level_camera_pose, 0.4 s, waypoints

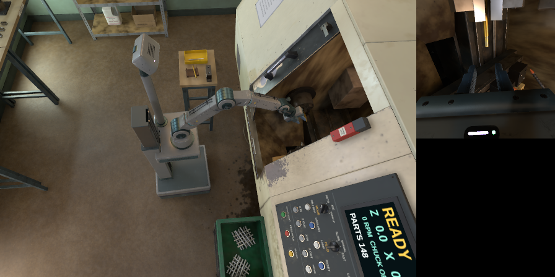R 606 1327 740, 73 68 -5, 68 -73 8, 33. Base. Camera 1545, 1 91 42, 100 -1 0
R652832435573568495568427508033 B500500500

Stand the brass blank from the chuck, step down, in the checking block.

R654832436575566496566426507033
